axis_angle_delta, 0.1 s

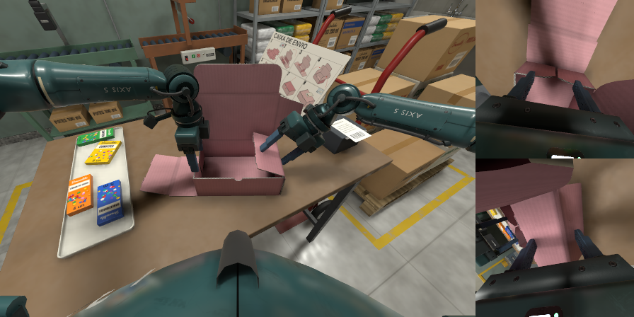R 475 -106 92, 0 62 -79, 2 -79 -62, 75. L 471 116 86, 0 0 -100, 100 0 0, 75. Base. Head 0 46. Camera 107 0 450, 70 0 -71, 0 -100 0

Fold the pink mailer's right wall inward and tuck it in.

right position: 0.2 0.2 -0.6; rotation: -1.00 0.00 0.00 3.5; gripper: 7.0
left position: 0.2 0.0 -1.5; rotation: 0.02 -0.66 0.75 0.4; gripper: 7.5
base: 0.0 0.0 0.0
